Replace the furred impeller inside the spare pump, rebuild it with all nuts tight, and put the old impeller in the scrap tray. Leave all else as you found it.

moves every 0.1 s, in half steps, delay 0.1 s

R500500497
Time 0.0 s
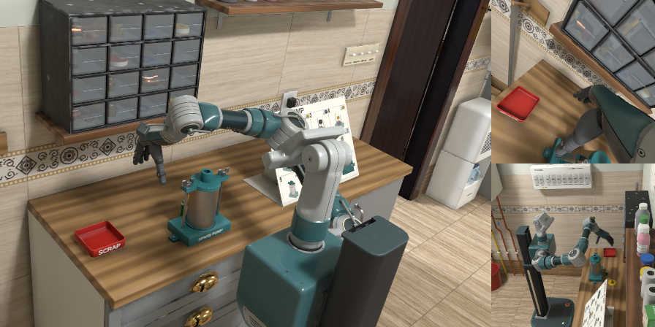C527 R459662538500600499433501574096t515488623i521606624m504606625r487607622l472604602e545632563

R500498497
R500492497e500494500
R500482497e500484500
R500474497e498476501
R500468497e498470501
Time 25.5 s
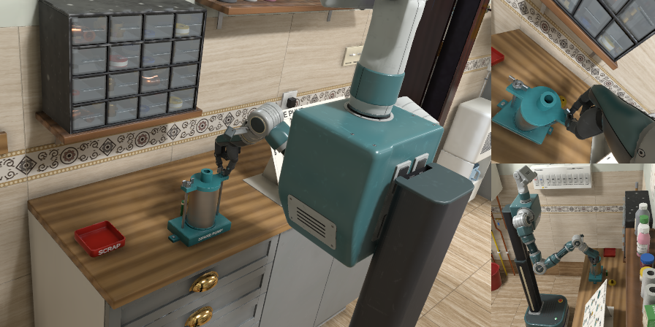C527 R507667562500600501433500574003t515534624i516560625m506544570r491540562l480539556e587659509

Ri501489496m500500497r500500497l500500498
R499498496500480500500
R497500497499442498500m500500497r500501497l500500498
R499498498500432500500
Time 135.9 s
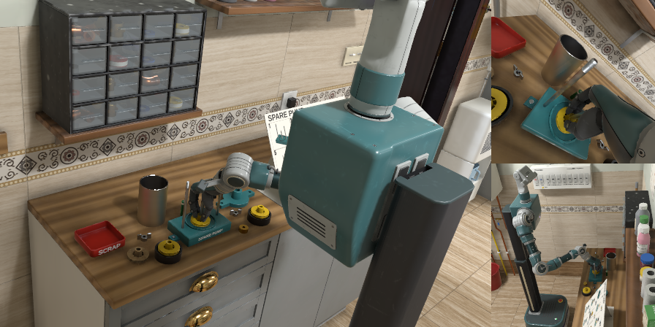C527 R495700551500600500433500574010t516531624i524555625m507558626r490543556l478542551e594651522

hold
hold
hold
hold
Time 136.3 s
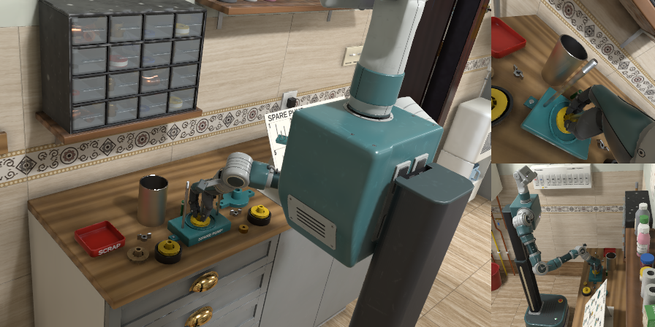C527 R495700550500600500433500574010t516532624i523556625m506558626r490543556l478542551e594651522

hold
Rt500507498i500497499m500496498
Rt500501500i500499500m500499500
Rt500499500i500501500m500501500
Rt500499500i500502500m500502500
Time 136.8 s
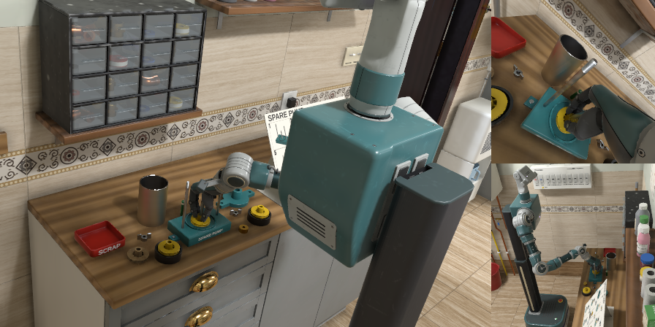C527 R495700551500600500433500574012t516530625i523556625m506558626r490543556l478542551e594651522

R500500497t500498500i500502500m500502500
Rt500498500i500503500m500503500
Rt500493500i500510500m500509500r500499502l500499501
Rt500491499i500510500r500498506l501498505
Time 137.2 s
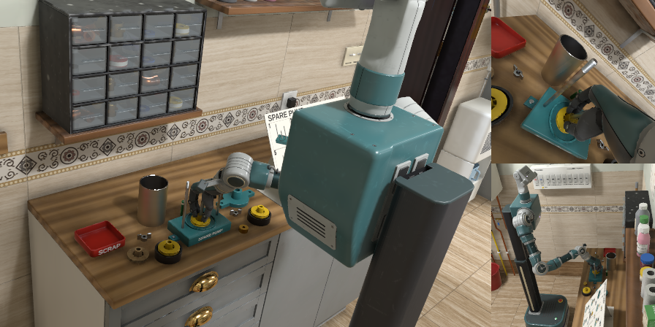C527 R495700551500600500433500574017t516528624i523559625m506561626r490543556l478542551e594651522

Rr500499504l500499504
Rt499496500i500503500r500497504l500500504
R500492497t499502500m500502499r500498504l500499504
R500476497t500504500l501499504
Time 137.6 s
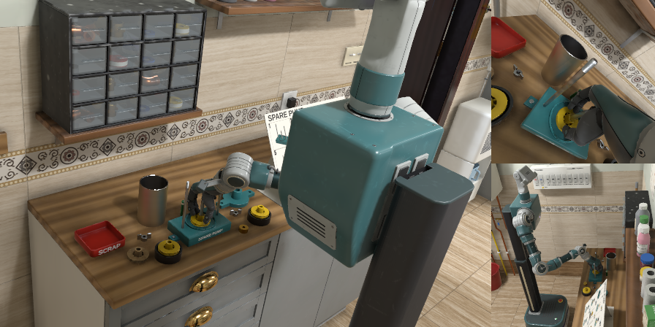C527 R495700551500600500433500574033t515520624i523569625m506568626r490540561l478540556e594651522

R500450497t500504500l501499503
R499422496r500500502
R500402497r500501502
R503388500m500499500
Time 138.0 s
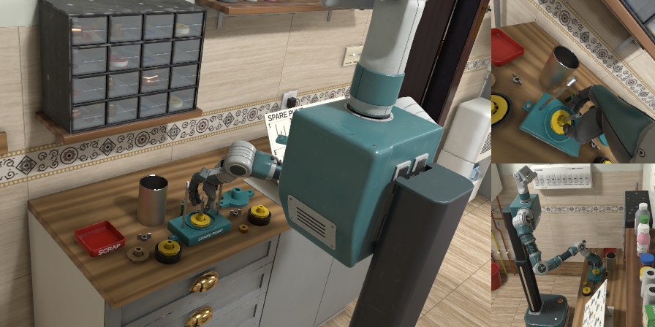C527 R495689550500600500433500574030t515524624i523569625m506570625r490539565l479539559e595650523

R519402507t500494500i500507500m500506500
R546432521t500488500i500512500m500511500
R572476536t500483500i500516500m500516500e572466520
R586514543t500482500i500517500m500517500
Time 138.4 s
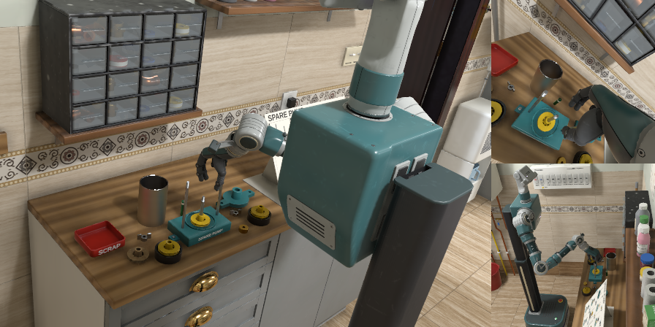C527 R501672553500600500433500574046t515516624i523578625m506578625r490540566l479539559e597645529

R588540543t500483500i500516500m500516500
R587550542
R586550543
R586550543
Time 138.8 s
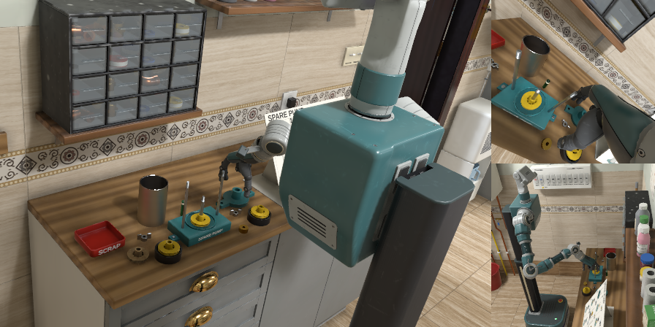C527 R519680563500600500433500574084t515497624i524596625m506596625r490540566l479539559e615639529

R586550543
R582548541
R567544533
R540542519
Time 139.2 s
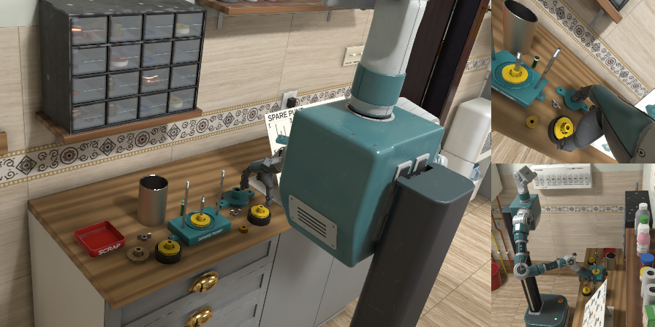C527 R535690571500600500433500574085t515496624i523596625m506596625r490540566l479539559e629631526

R518534506
R504518499
hold
hold
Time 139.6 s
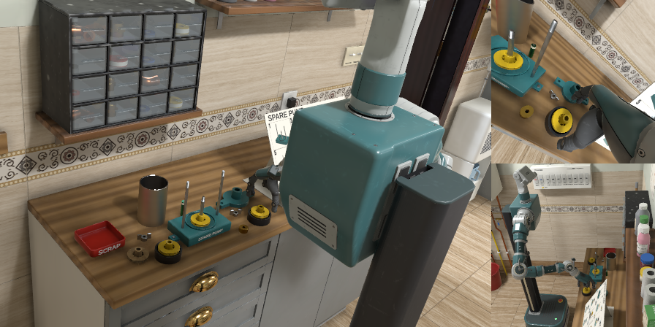C527 R539696573500600500433500574085t515496624i523596625m506596625r490540566l479539559e632630525

R500514497
R500528497
R499542496
R499544498
R499544496
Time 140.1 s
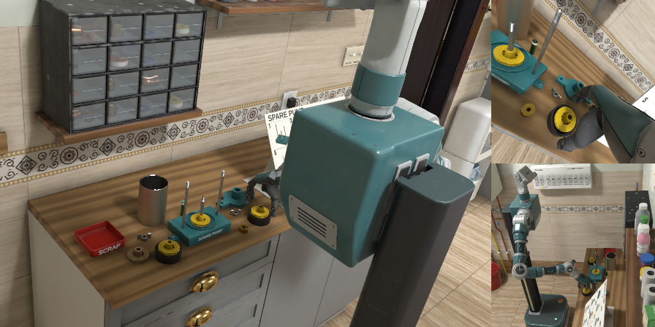C527 R539701573500600500433500574085t515496624i523596625m506596625r490540566l479539559e630633524

R500536497
R500522497
hold
hold
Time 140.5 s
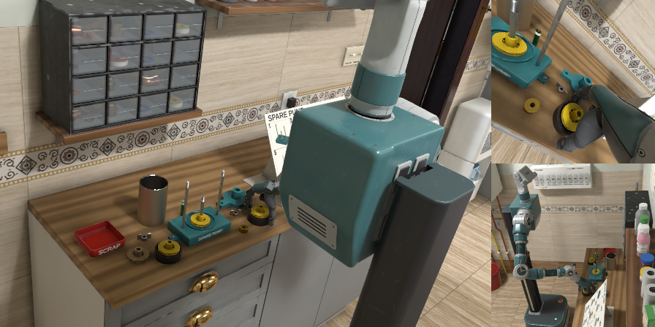C527 R539708573500600500433500574085t515496624i523596625m506596625r490540566l479539559e628636522

Rt500504500i500497500m500497500
Rt500506500i500495500m500494500
Rt500506500i500495500
Rt500506500i500495500m500495500
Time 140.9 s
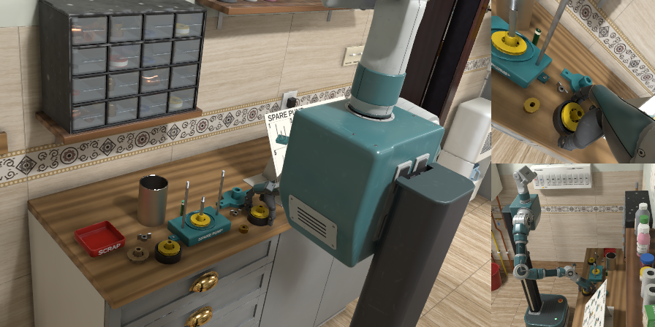C527 R539708573500600500433500574076t515501624i523592625m506592625r490540566l479539559e628636522

Rt500506500i500495500m500495500
Rt500506500i500495500m500495500
Rt500501500i500495500m500499500
Rt500506500i500498500m500498500
Rt500515500i500494500m500494500r500500497l500501498
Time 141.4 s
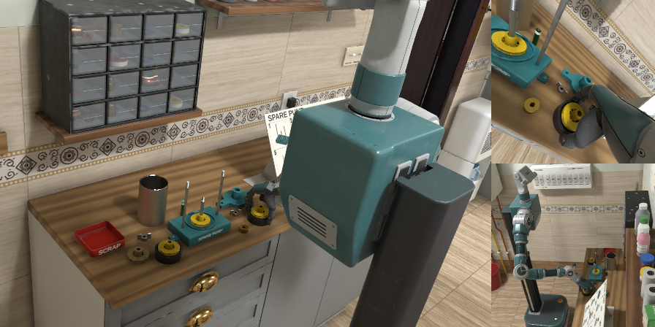C527 R539708573500600500433500574068t515505624i524587625m506588625r490540566l479539559e628636522

Rt501524498i499491500m500490499l501500497
Rt501523498i499489500m500489499r500500497l501500497
Rt501523498i499487500m500488499r500500497l501501498
Rr500500497l501500498
Rr500500497l500500498
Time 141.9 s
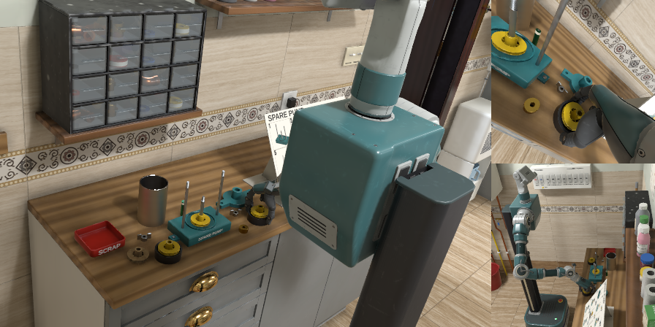C527 R539708573500600500433500574065t515508624i524587625m506588625r490540562l479540556e628636522

Rm500488498r500500497l500500498
hold
R499490496t502524497r500501498l500501498
R498474491
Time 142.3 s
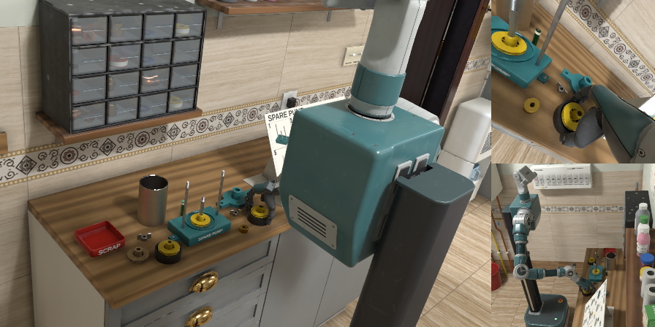C527 R539708573500600500433500574065t515507624i524587626m506587625r490540559l479540553e628636522

R490454479
R482438460r500501498l500501499
R472428442e507488505
R466424432e502492506
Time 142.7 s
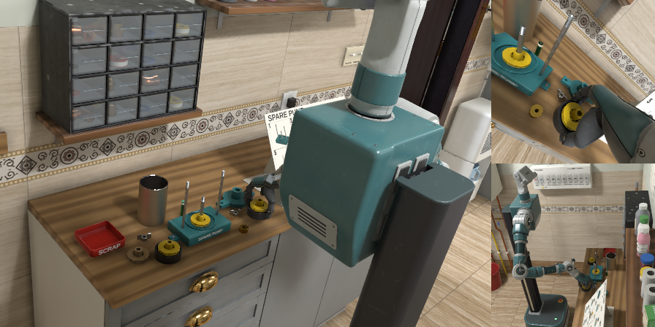C527 R537699568500600500433500574064t515507624i524587626m506587625r490541557l478541552e630635522

R464422429r499502499e495498507
R464420429e487506506
R463420432500500500500e478510508
R462420430e469514510
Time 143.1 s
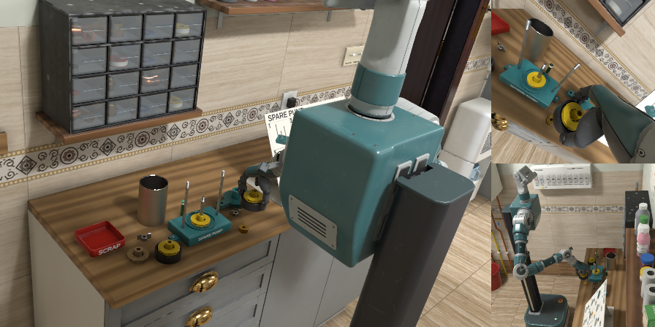C527 R530683555500600500433500574064t515507624i524587626m506587625r490543556l478542551e629634523

R453424438
R438430451
R420448473
R405468499500500500500
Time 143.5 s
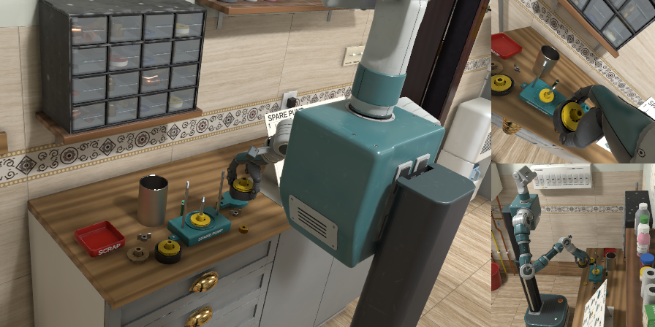C527 R519668544500600500433499574064t515507624i524587626m506587625r490543556l478542551e619639526

R400486518
R404498529
R425518526
R453540516
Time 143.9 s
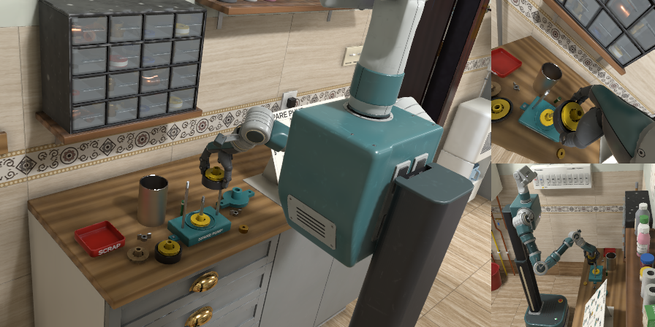C527 R499666548500600500433500574064t515507624i524587626m506587625r490543556l478542551e597645529

R480558507
R494566500
R500564497
R500554497
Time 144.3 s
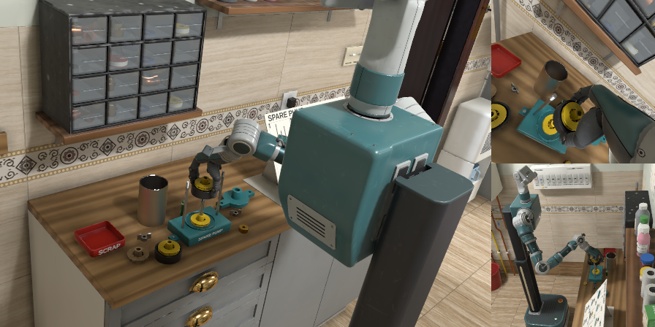C527 R495678550500600500433500574064t515507624i524587626m506587625r490543556l478542551e593648527

R500536497e508504494
R500516497e504498502
hold
hold
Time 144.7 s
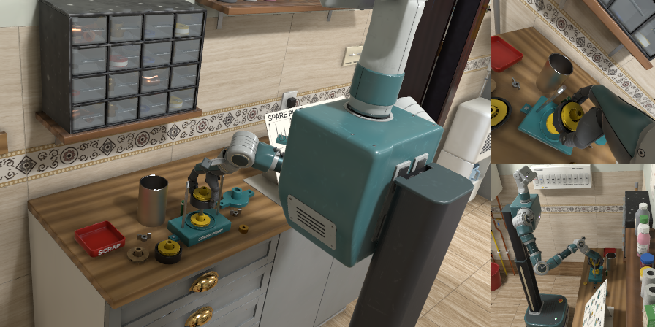C527 R495684550500600500433500574064t515507624i524587626m506587625r490543556l478542551e594649525

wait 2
R499500496
R500502494
R500506494
R500508494
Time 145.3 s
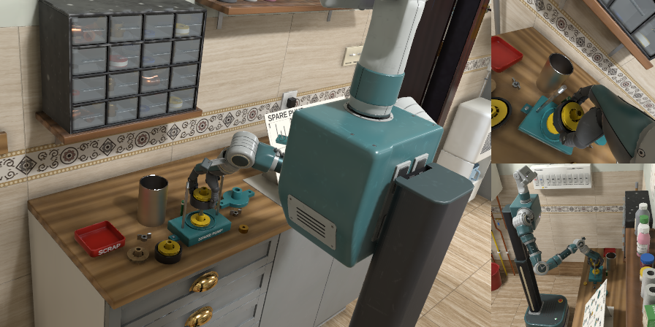C527 R495685550500600500433500574064t515507624i524587626m506587625r490543556l478542551e594649525

R500510497
R500510497
R499508498
R499506498t503524498i498488499
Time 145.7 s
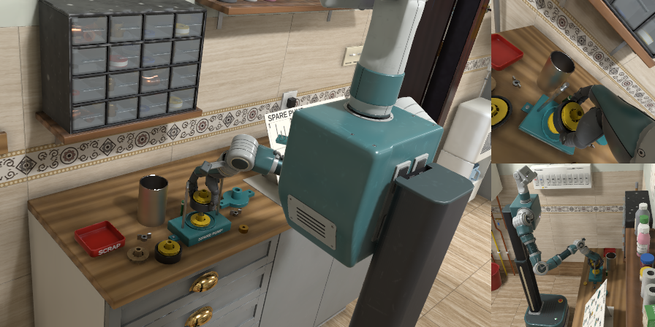C527 R495687550500600500433500574064t515507624i524587626m506587625r490543556l478542551e595649524

R500506500
R502506499
R502508499
R500510497
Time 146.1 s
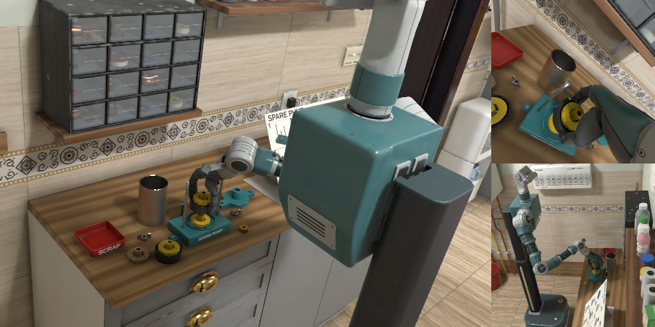C527 R495688550500600500433500574065t517507624i523587625m506587625r490543556l478542551e595650524

R500510497t500524497
R500510497
R499510498
R500512497
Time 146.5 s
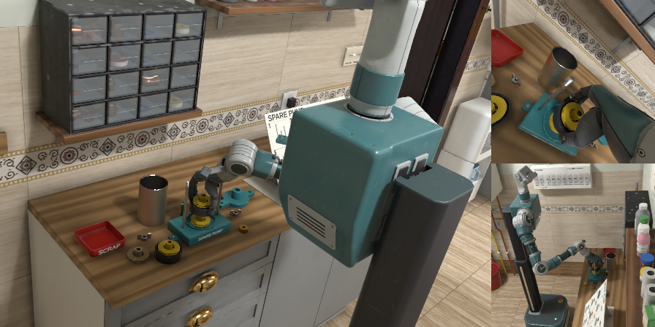C527 R495691550500600500433500574065t516507624i523587625m506587625r490543556l478542551e595650523

R500512497
R500512497
R500510497
R500510497
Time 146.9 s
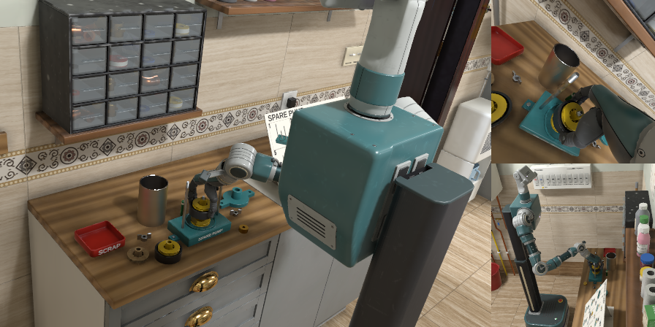C527 R495693550500600500433500574065t516507624i523587625m506587625r490543556l478542551e595651522

R500510497
R500512497
R500512497t499524498i500488500
R499512496
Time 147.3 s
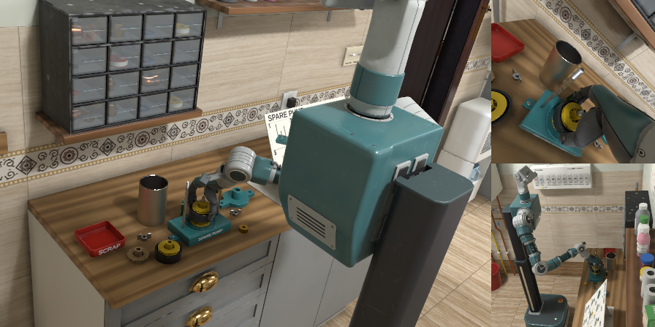C527 R496696550500600500433500574065t516507624i523587625m506587625r490543556l478542551e595651522

R499510496
R500510497
R499510498
R499510498t502524497
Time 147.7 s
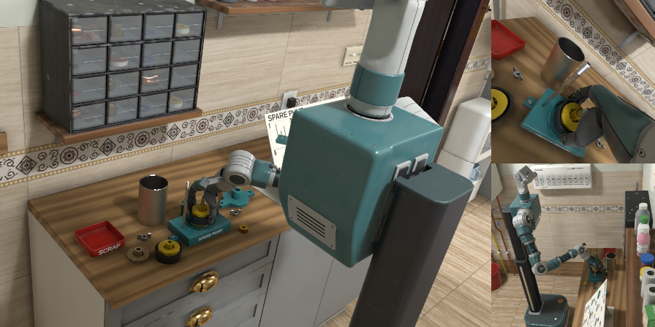C527 R495698550500600500433500574065t514507624i524586626m506587625r490543556l478542551e595652521

R500512497
R500510497
R500510497
R500510497
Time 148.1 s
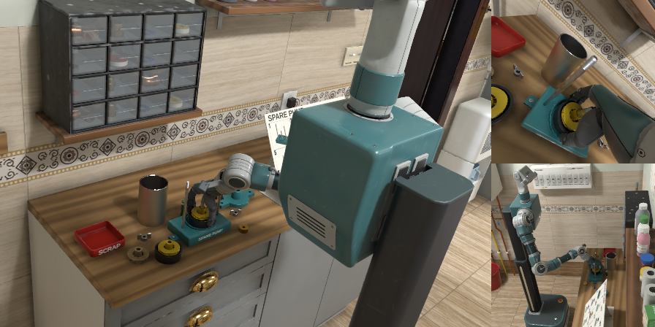C527 R495701550500600500433500574064t514507624i524586626m506587625r490543556l478542551e595652520

R500508497t503524497i498489499
R500498497
hold
hold
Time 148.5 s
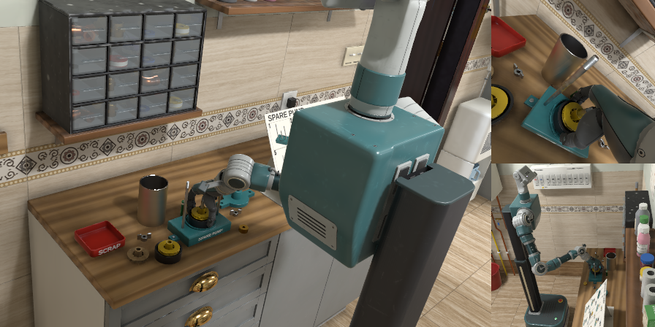C527 R495701550500600500433500574065t515507624i523586625m506587625r490543556l478542551e595652520

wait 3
Rt501514499i499493500m500493499
Rt500502500i500499500m500499500
Rt500499500i500501500m500501500
Rt500499500i500502500m500502500
Rt500499500i500502500m500502500
Rt500498500i500503500m500503500
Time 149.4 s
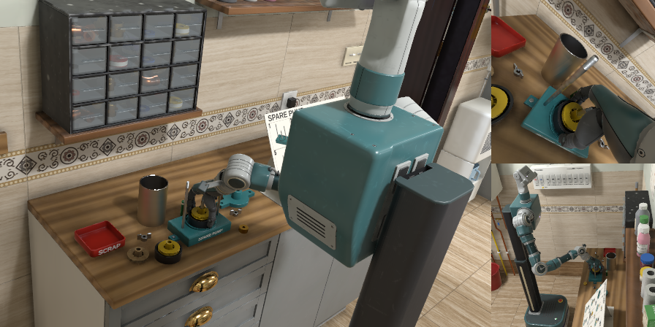C527 R495701550500600500433500574069t516505624i523589625m506589625r490543556l478542551e595652520

Rt500492500i500507500m500507500r500498502l500499502
Ri500507500m500507500r500499504l501497503
Rt499495500m500504500r501497504l501498505
Rr500499505
R500492497r500500504
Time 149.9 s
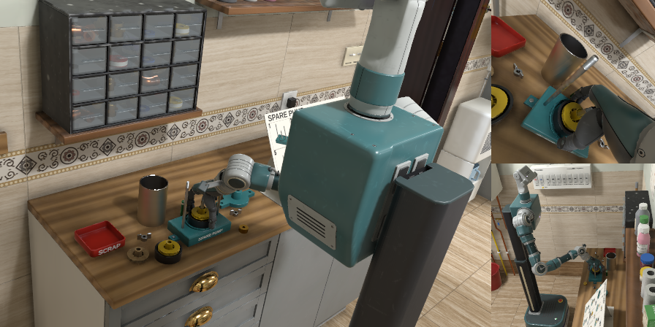C527 R495701550500600500433500574084t516497624i524596625m506596625r490541560l478539555e595652520

R500476497r500500504l500500502
R500452497r500500502
R500424497r500500502l500500502
R498402494m500501500r500500502
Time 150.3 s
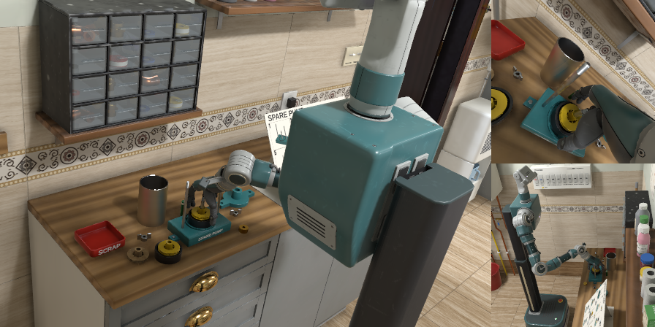C527 R495696550500600500433500574084t515497624i524597625m506596625r490540564l478539558e595652521

R494390487
R486398470499502498500l501500501
R471418444e449494511
R457438418
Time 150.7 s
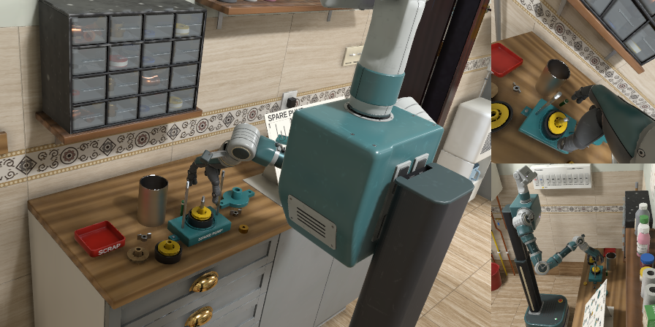C527 R494676548499600500433499575085t515497624i524597625m506597625r490540566l478539559e592649525

R452450405
R452454405
R453456406
R456474414
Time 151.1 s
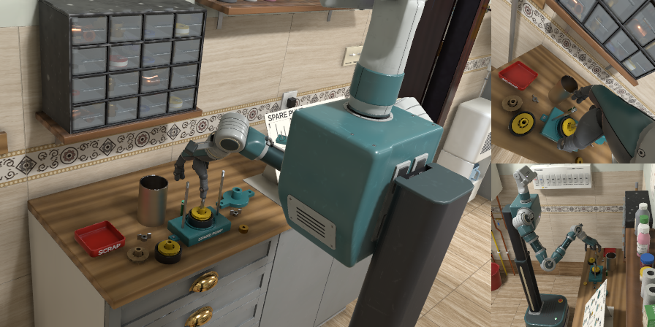C527 R485665532500600500434500575085t515497624i524597625m506597625r490540566l479539560e578650523

R466522432
R480570457e501518473
R492602478e529522478
R499612493
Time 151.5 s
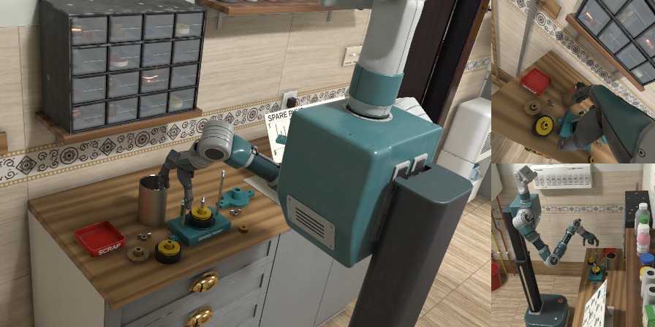C527 R478668518500600500434500575085t515497624i524597625m506597625r490540566l479539560e569653517

R502610499
R499598498
R499574498
R500548497
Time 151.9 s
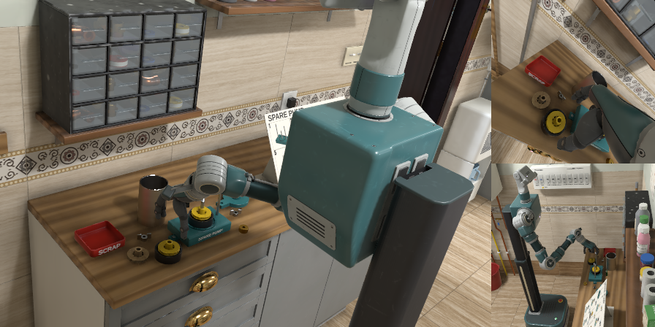C527 R478689518501600500434501575085t515497624i524597625m506597625r490540566l479539560e575657513

R500522497
hold
hold
hold
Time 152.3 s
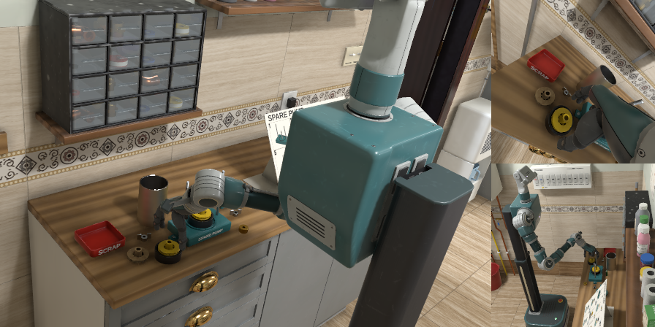C527 R478696518500600500434500575085t515497624i524597625m506597625r490540566l479539560e577658511

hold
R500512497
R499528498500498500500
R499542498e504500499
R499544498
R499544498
